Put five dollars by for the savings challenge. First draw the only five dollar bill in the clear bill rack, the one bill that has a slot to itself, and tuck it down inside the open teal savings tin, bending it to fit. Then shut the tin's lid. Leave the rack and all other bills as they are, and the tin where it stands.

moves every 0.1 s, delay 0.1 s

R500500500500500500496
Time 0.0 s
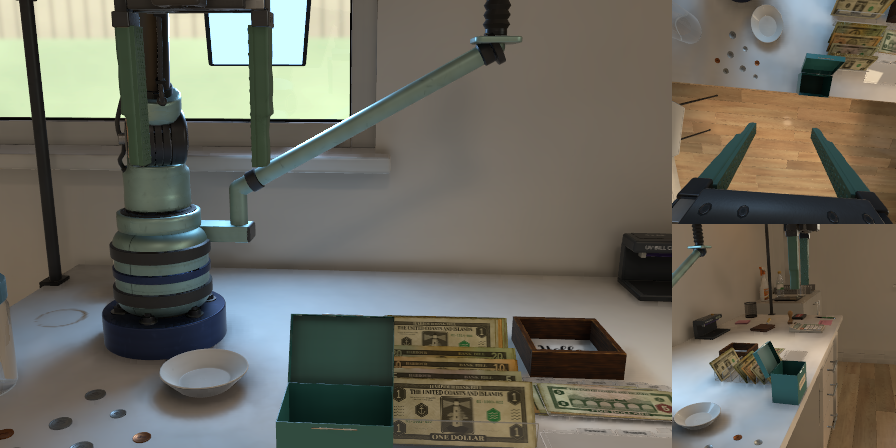C513 R478515371500600499600500493080

R503503503499503500500
R507508509498507499490
R512513515497511498500
R515517519496514498493
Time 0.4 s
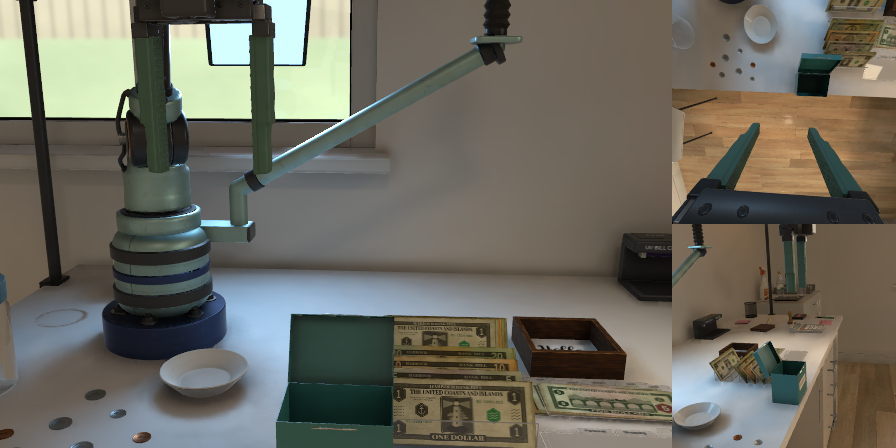C513 R482520376502600496598497480063

R517520522496516497500
R518521523496517496493
R519520523497518496500
R519520523497517495493
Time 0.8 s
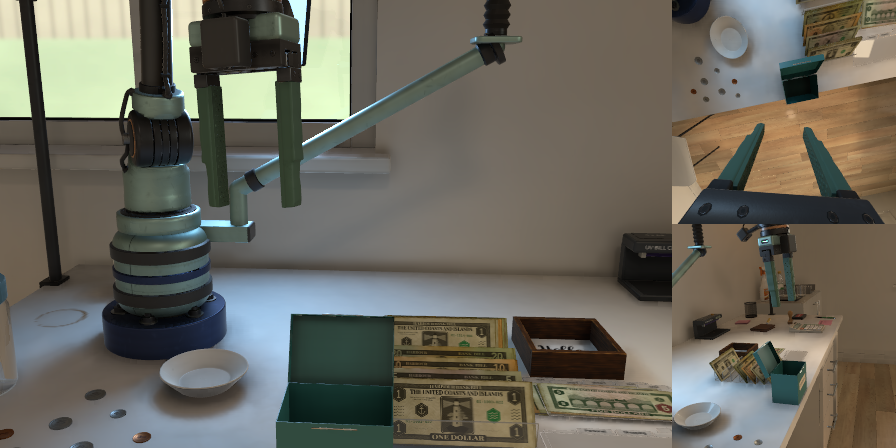C513 R489528385506599490591491459056

R519520523497517494500
R520520524498517494494
R520520524498517493500
R520520524499517493493
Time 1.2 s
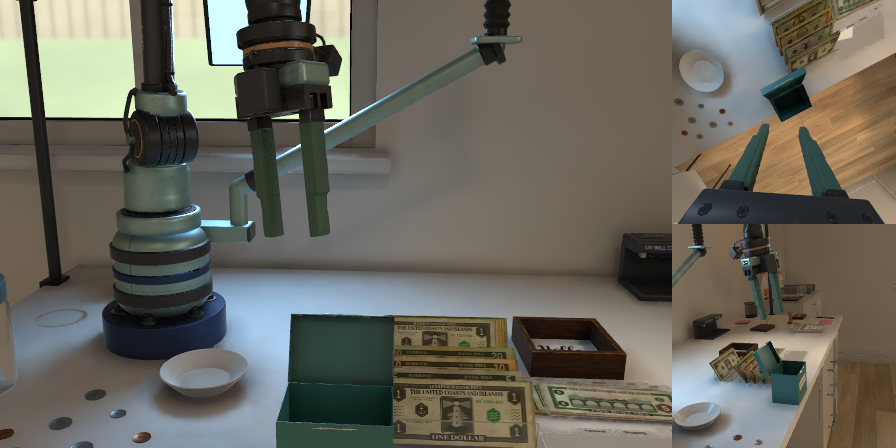C513 R497537395512598484576480438043

R520520524500517492500
R521520525500517492493
R521520525500516491500
R521520525501516491494
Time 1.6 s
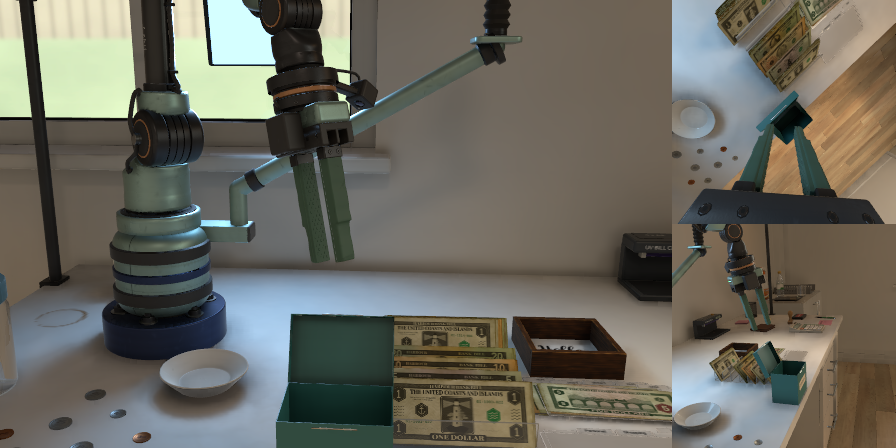C513 R505546405519596480555472421029

R521520525502516491500
R521520525503516490493
R520523526503516490500
R520526525504515489497
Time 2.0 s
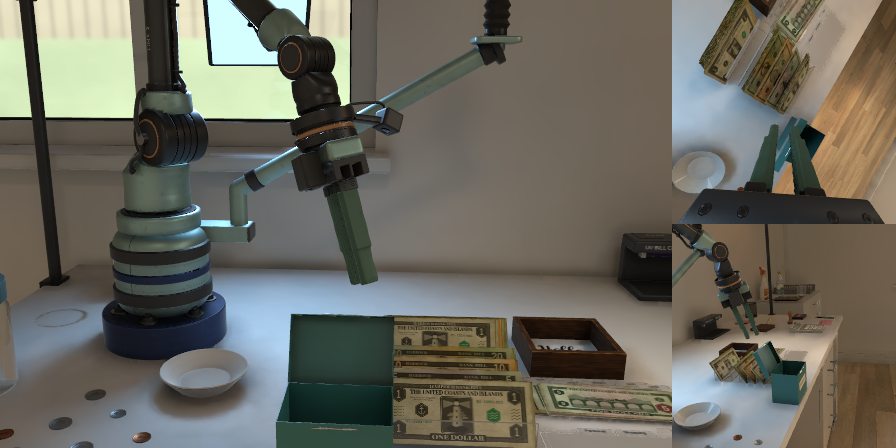C513 R514555415528593478530469410016

R518532520503512490500
R513540514501508491500
R508539509499504493500
R504530504498501495500
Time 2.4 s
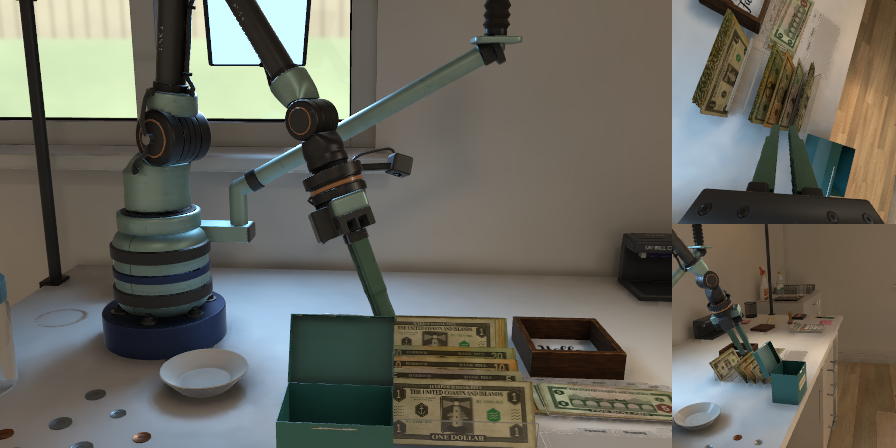C513 R519571421537589475513468406013

R501518501
R500507500
R500502500500500500500
hold
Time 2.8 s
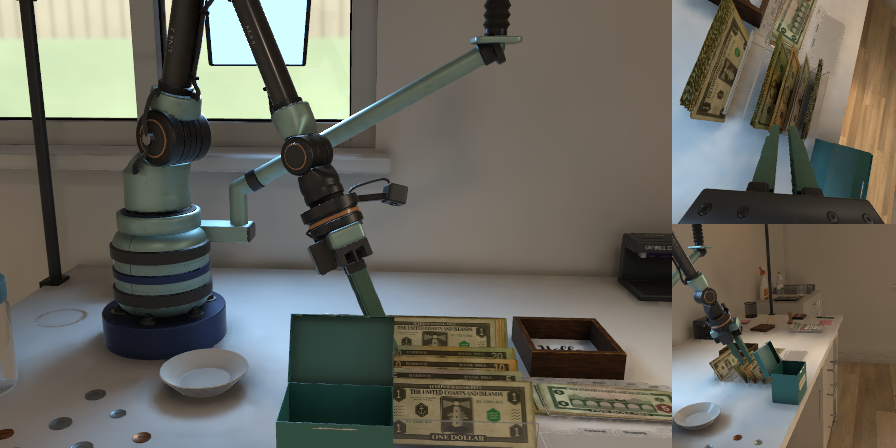C513 R519576421539588474513467406013

hold
R503503498
R507509494499500499500
R508512492
R507511491499501499500
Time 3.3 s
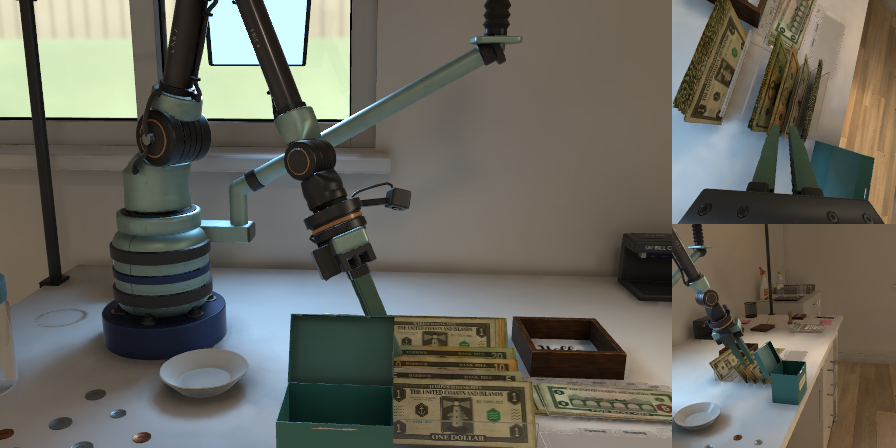C513 R521578419540588474512466407013

R505510491
R505509492500500500487
R504505493500500500500
hold
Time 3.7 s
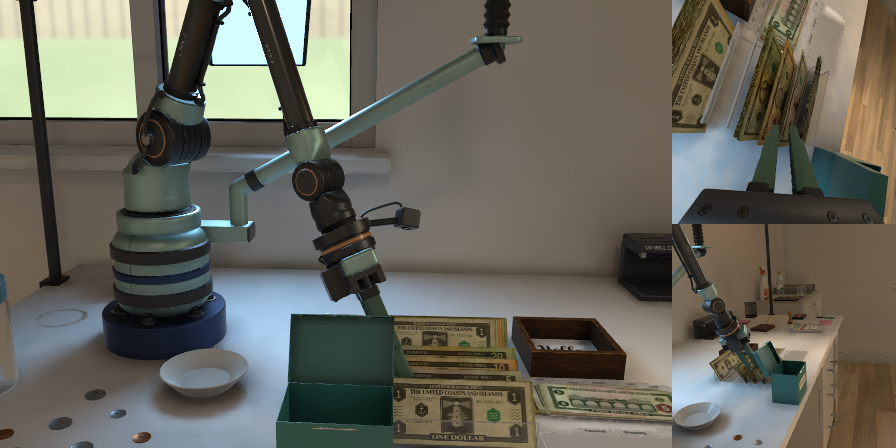C513 R524583416540588473512466407013

R500499498500500500500
hold
hold
hold
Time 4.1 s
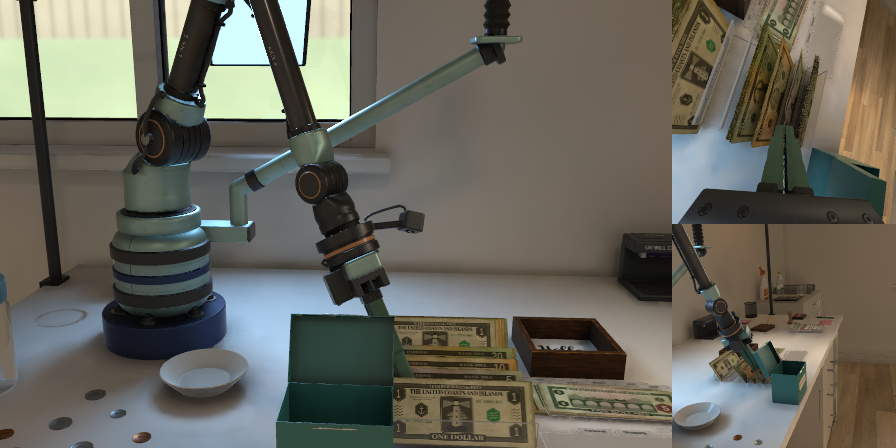C513 R524583415540588472512465407002

hold
R499490501501502500500
R498479503503504500500
R497471503505505502500
R496468502506507503500
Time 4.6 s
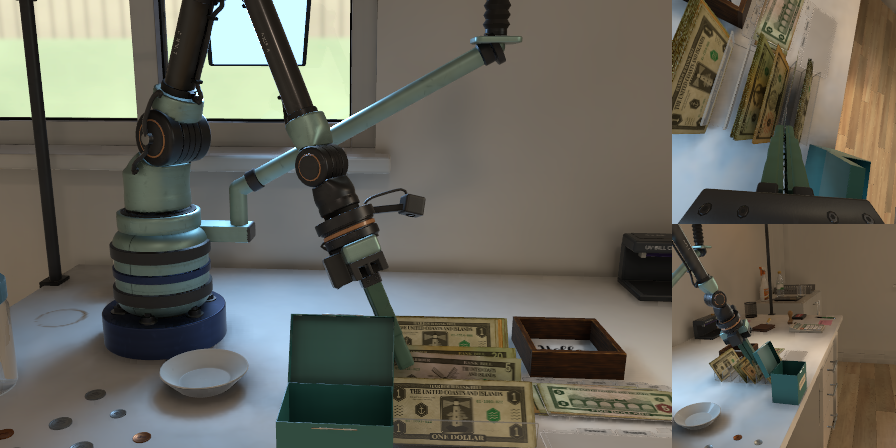C513 R523575416538589474507469405002

R495464499507508505500
R493461496508508507500
R490457492508508509500
R487455489508507510500
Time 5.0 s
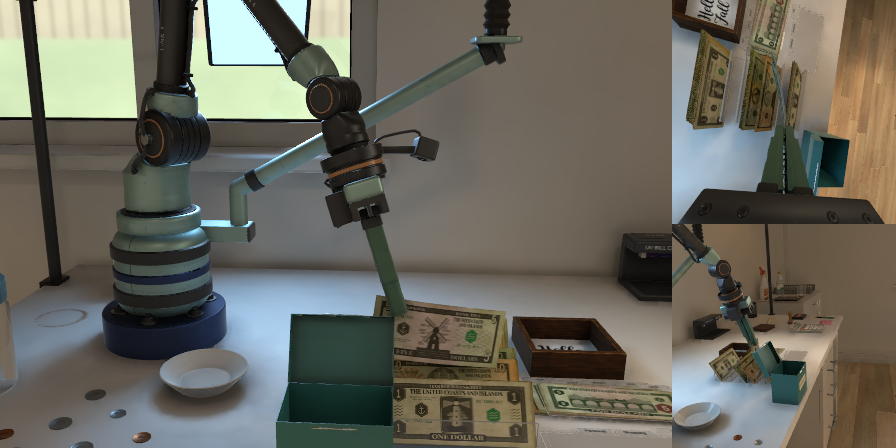C513 R520557414526595481498481402002

R486453486509507510500
R485453484509507511500
R483458482510507512500
R482465481511507512500
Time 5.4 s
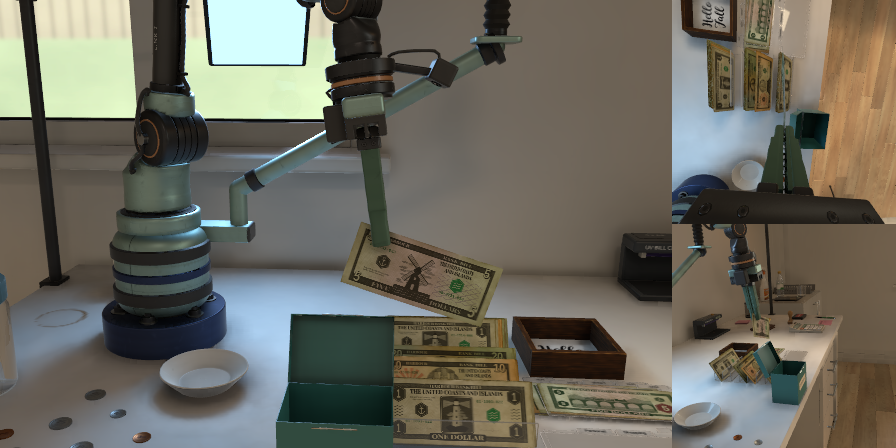C513 R513535407507600494488495401002

R482475481512507512500
R483485482512507512500
R483494482512507511500
R483500482512507511500
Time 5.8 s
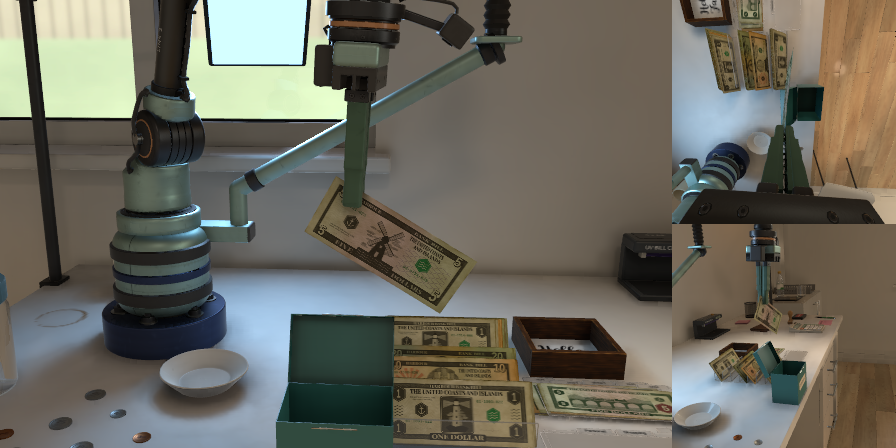C513 R506529400491599510479508403002

R484506483513507511500
R485509484513507510500
R485510484513507510500
R486511483513507510500
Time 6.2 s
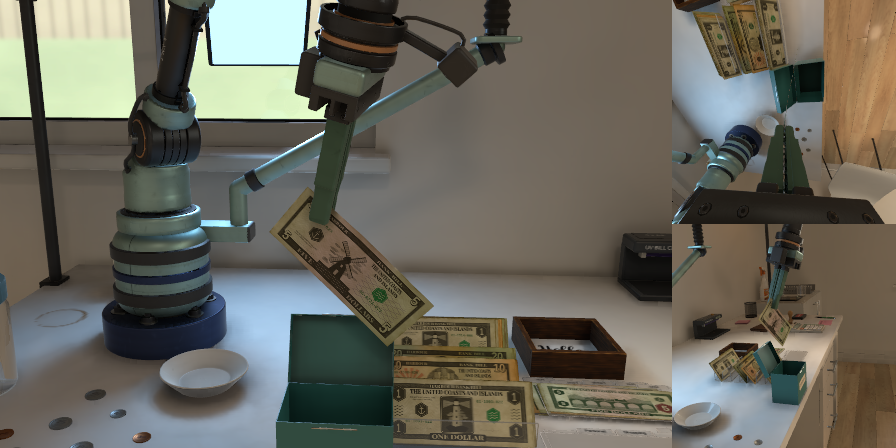C513 R499532392478593531466522408002

R486511484513507509500
R487510485512506508500
R490507488509505506500
R494505492506504504500
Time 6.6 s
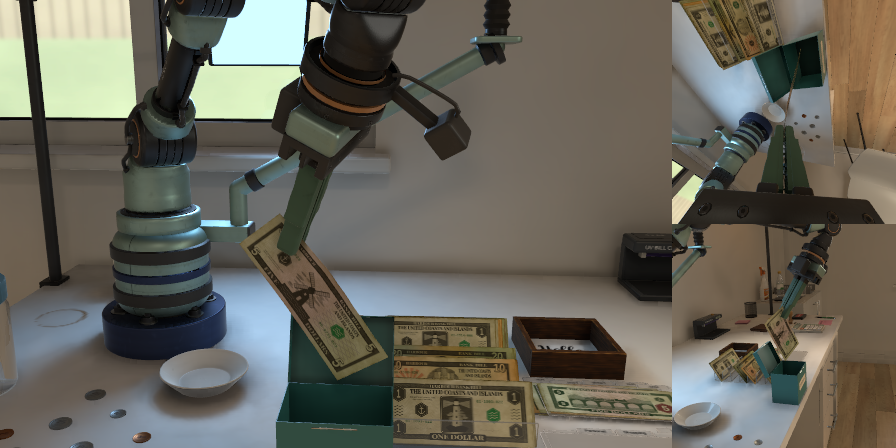C513 R493536385471582549455533417002

R497503497503502502500
hold
R500500500
R500500500500500500500
hold
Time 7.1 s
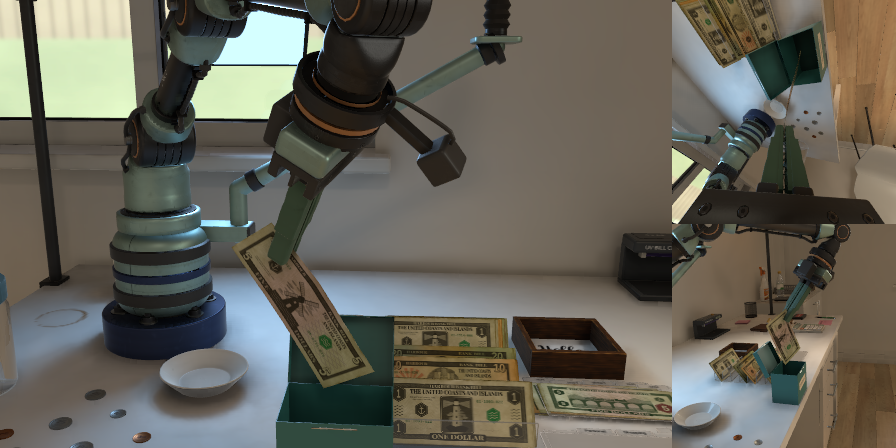C513 R492536384470581551453534419002

R500506500
R501517500
R501527500
R501531500
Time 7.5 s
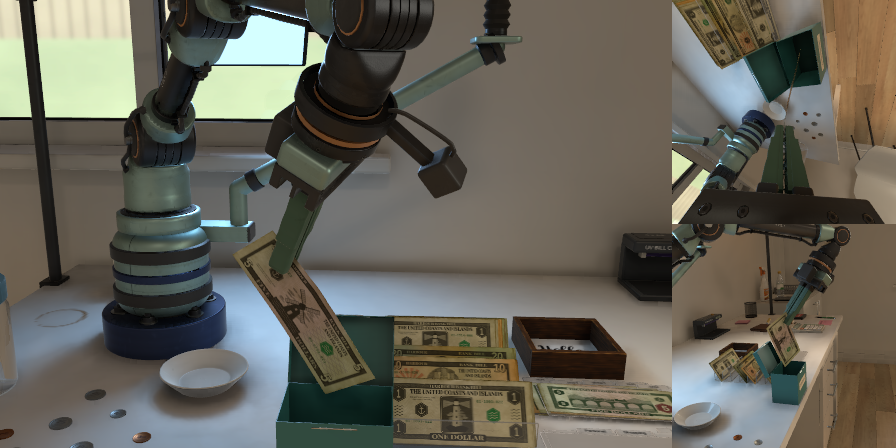C513 R493542385470580551453534419002

R504531500499499499500
R508528500499496498500
R510523500500493496500
R511519500501491495500
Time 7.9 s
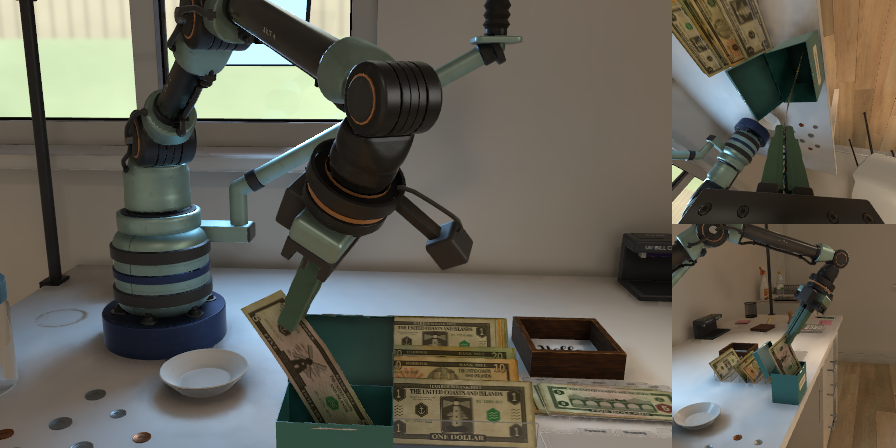C513 R495554385469581550457535417002

R510514499501490494500
R508509499501488492500
R506506499501486490500
R504504499501486490500
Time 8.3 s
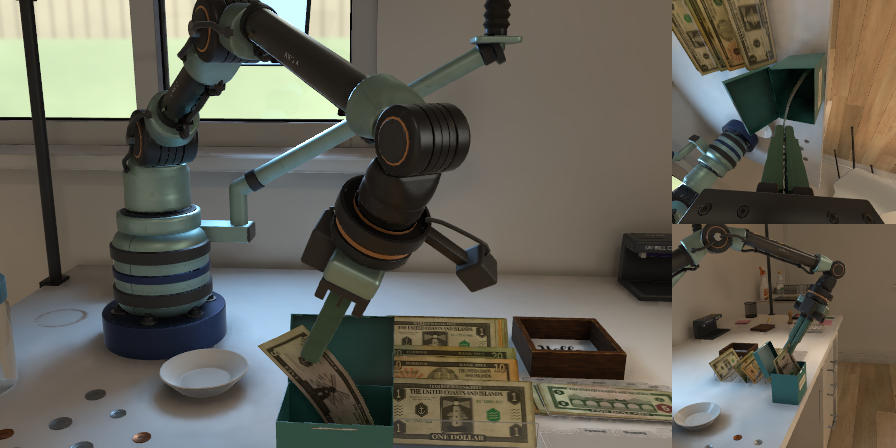C513 R499560385470584546476539411002

R503503499501485490500
R503502499501485490500
R503502499501485490500
R503503499501484490500
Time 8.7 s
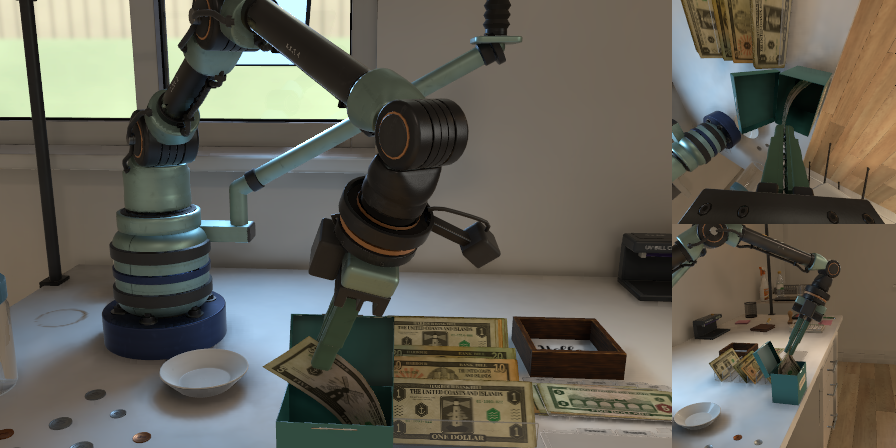C513 R501561384473587540502542409002

R503503499500484491500
R503503499500485491500
R504502499500484491500
R504502499500484492500
